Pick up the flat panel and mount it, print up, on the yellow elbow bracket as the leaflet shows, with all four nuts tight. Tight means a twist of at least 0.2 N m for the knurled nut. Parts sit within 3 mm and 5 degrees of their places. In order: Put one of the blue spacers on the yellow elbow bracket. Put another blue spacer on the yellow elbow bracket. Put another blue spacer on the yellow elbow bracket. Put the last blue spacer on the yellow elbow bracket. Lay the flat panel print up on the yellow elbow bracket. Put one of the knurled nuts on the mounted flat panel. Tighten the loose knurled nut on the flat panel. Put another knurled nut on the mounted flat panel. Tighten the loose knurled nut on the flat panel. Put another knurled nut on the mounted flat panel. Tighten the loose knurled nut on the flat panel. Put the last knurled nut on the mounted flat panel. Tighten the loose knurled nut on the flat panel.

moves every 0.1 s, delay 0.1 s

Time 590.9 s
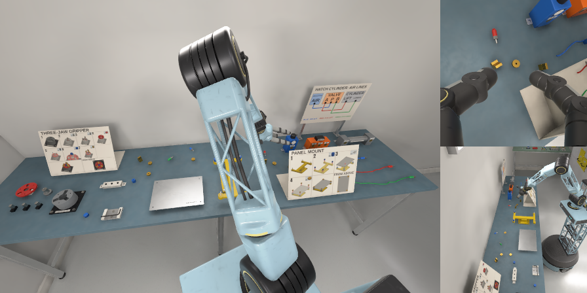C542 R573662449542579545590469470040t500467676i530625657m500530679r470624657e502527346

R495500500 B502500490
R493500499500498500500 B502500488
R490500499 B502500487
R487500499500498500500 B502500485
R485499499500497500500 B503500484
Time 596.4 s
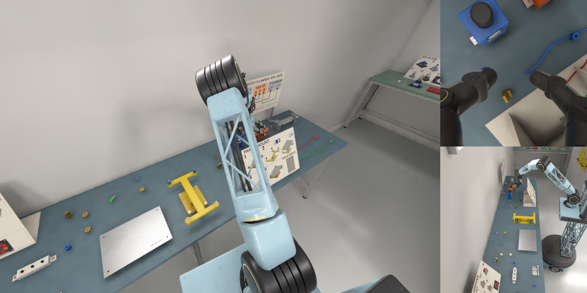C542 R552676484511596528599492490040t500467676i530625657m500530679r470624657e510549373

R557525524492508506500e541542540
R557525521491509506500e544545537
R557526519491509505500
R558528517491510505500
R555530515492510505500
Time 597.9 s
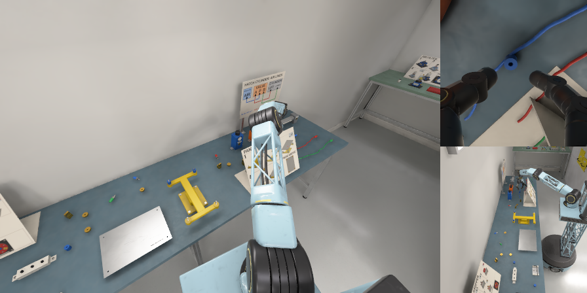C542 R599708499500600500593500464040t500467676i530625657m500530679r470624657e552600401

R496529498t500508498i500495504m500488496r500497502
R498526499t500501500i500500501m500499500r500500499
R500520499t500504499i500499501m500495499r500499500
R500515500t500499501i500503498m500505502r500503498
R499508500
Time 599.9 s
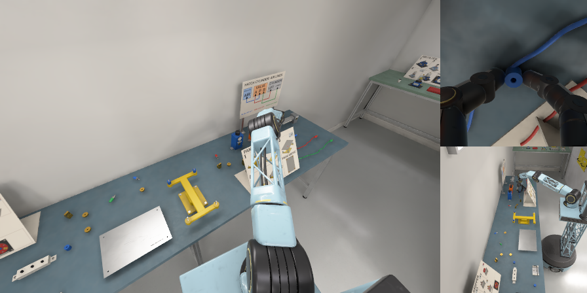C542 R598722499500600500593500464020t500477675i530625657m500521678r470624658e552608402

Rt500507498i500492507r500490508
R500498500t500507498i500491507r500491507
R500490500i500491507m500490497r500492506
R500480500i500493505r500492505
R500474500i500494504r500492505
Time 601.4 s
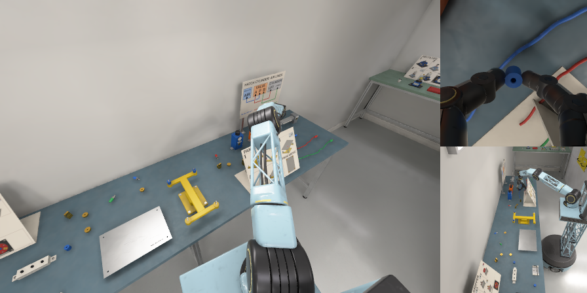C542 R596708497500600500594500467017t500478675i530598675m500519677r470596675e549597400

R455471482500480501500e464454488
R442477477500477501500i500498501
R437482472500479501500
R437486470500484501500
R437490469499488501500
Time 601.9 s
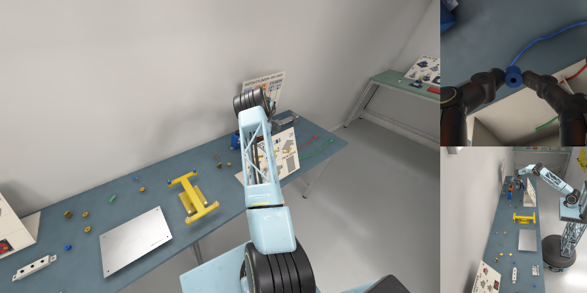C542 R568697486498600501600502501017t500478675i530595676m500519677r470594676e530572392

R437493469499492500500
R438495468499496500500
R438496467499498500500
R438498467
R439498465499500500500
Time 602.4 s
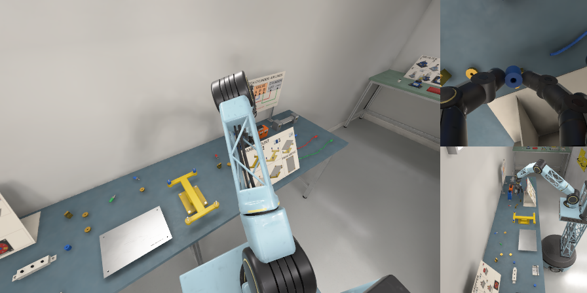C542 R536695469497600501600503509017t500478675i530595676m500519677r470594676e511557379

R441498462499501500500
R445497457e466479471
R449497453
R455495447499498500500t500505498m500492497
R462494442499497500500t500506498m500491497
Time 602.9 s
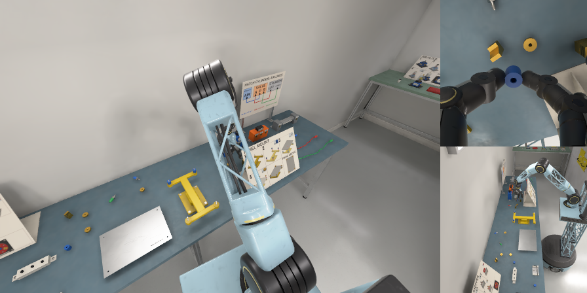C542 R509693446497600501600503509017t500478675i530595676m500519677r470594676e496544363

R471493438499496500500m500492497
R479493435499495499500t500503499i500501499m500495498r500502499
R487492433499494499500i500505497m500496499r500506497
R494490431499494499500i500506497m500494498r500507497
R499490430499493499500t500504499i500504498m500493498r500504498
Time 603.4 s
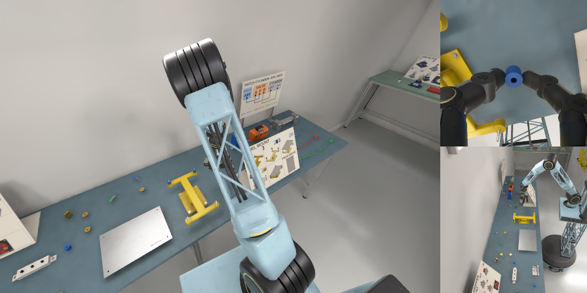C542 R499689412498600501598502517018t500478675i530598674m500520678r470599674e493528342

R502492430499492499500t500505498i500499501m500491497r500499501
R502494431499493499500t500506498i500497502m500490497r500496502
R503496433499493499500i500496502m500489496r500496502
R503502441499494499500r500497501
R502509456499495499500t500504499m500493498r500498501
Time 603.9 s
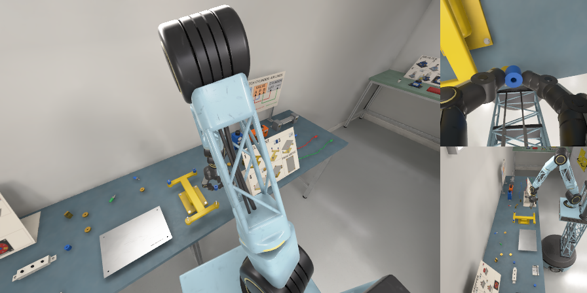C542 R499687381499600501596500529017t500478675i530596676m500519678r470597675e499517326

R501511474t500502500i500503499m500497499r500502499
R500506490499498500500i500506497m500496499r500506497
R501501498i500508496m500496499r500508496
R501500500499500500500t500503499i500507496r500507496
R500500500t500504499i500505497r500505497
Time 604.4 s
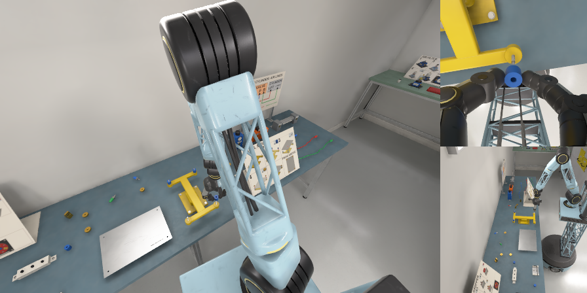C542 R500690371500600500595500533018t500478676i530603672m500519678r470603672e500515323

hold
hold
R499508503i500502499m500495498r500502499
R498516505
R498519504
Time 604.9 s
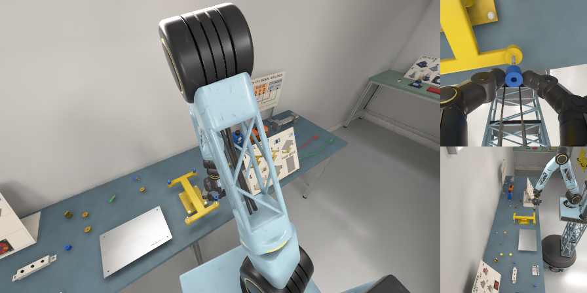C542 R499693372500600500595500532018t500478676i530607670m500520678r470607670e499518327

R499515501
R501514499t500504499i500498501m500493498r500498501
R501514499i500496502m500494499r500497502
R500515500t500503499i500498501m500496499r500498501
R500513500r500500501
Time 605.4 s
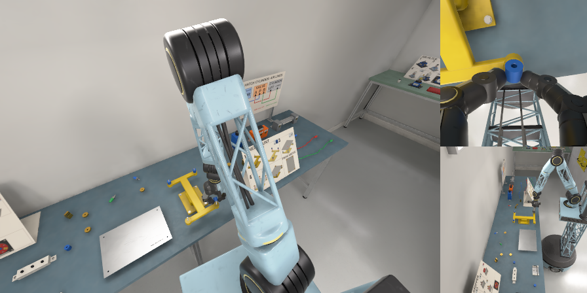C542 R499701372500600500595500532013t500480675i530605671m500516677r470605671e498522335

R500509499t500503499m500495499
Rt500503499i500498501m500496499r500498501
Rt500498501i500520486m500503502r500518486
Rt500501500i500518487m500499500r500518487
Rt500504499i500508495m500494498r500508494
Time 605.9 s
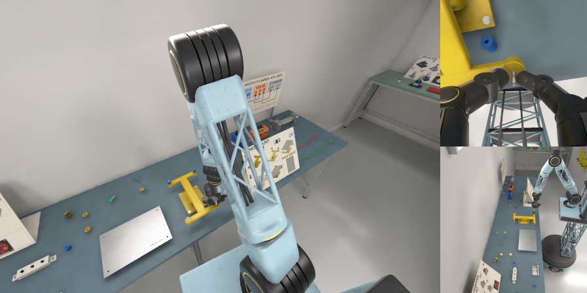C542 R499703372500600500595500532009t500482675i530619662m500514677r470618662e498524338

Rt500499501i500506495m500502501r500506495
hold
Rm500505502
Rr500502498
R500498500t500498500m500502500
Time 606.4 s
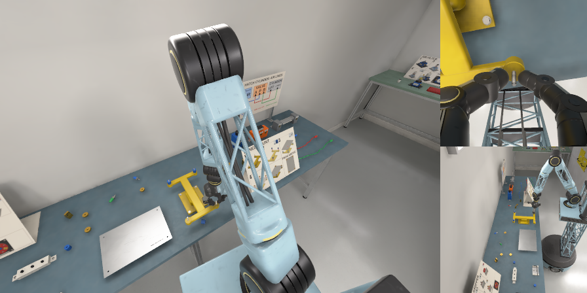C542 R499703372500600500595500532011t500482676i530624657m500516678r470624658e498524338

R500487501t500495500m500505500
R500474500t500492500m500508500
R500466500t500489500m500510500
R500467500t500489500m500511500
R500479501
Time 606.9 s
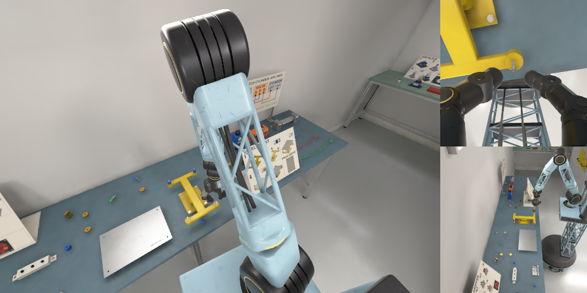C542 R499691372500600500595500532033t500471676i530625657m500527678r470624657e499516325

hold
hold
hold
B499500500
B491500500
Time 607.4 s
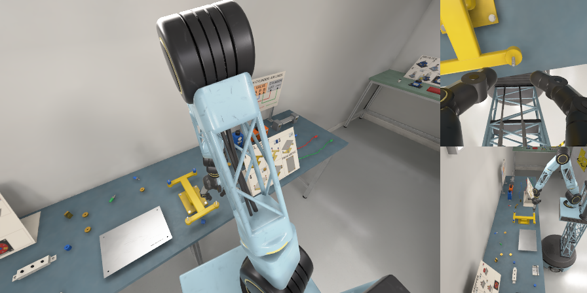C542 R499689372500600500595500532041t500467676i530625657m500532678r470624657e500515322

B476500500
B460500500
B450500500
B449500500
B455500500
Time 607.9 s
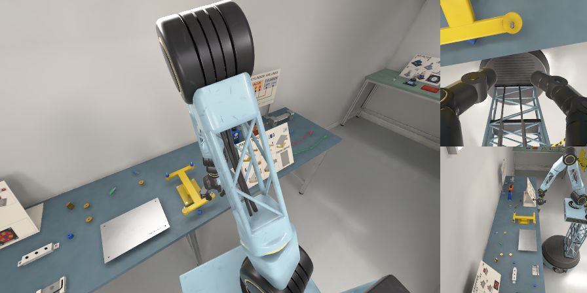C542 R499689372500600500595500532041t500467676i530625657m500532678r470624657e498515325

B468500500
B484500500
hold
hold
hold
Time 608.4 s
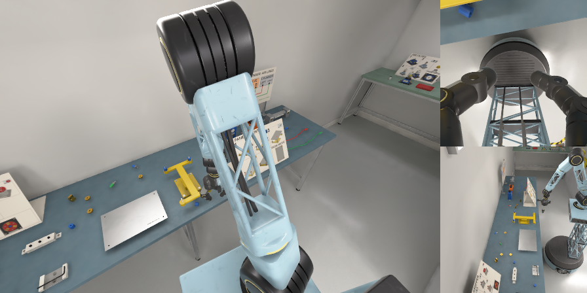C542 R499689372500600500595500532041t500467676i530625657m500532678r470624657e500515322

hold
hold
Re492502497
Re486503494
Re484504494
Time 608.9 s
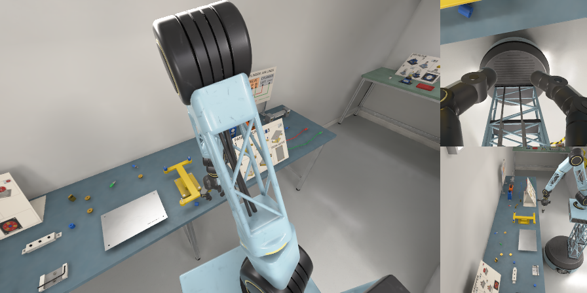C542 R499689372500600500595500533041t500467676i530625657m500532678r470624657e497516321

Re485504494
Re485504494
R501500500e484505493
Re483505493
Re482506493
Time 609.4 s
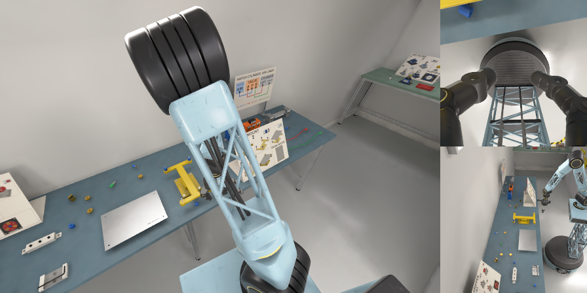C542 R499689372500600500595500532041t500467676i530625657m500532678r470624657e489518318

Re482506493
Re481507493
Re480508492
Re480509492
Re479510492
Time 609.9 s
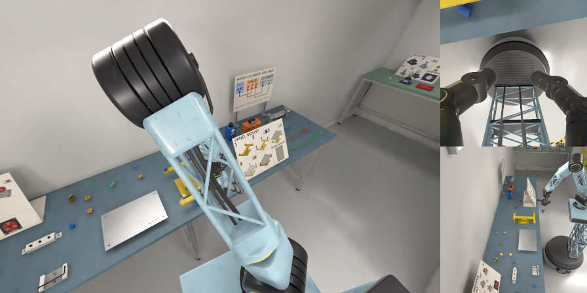C542 R499689372500600500595500533042t500467676i530625657m500532678r470624657e481521315

Re478511492
R501501500e477512491
Rm500499500e477513491
R496500503505501497500t500501500m500497499
R489498508512503494500t500505499i500498501m500492498r500497503e480505470
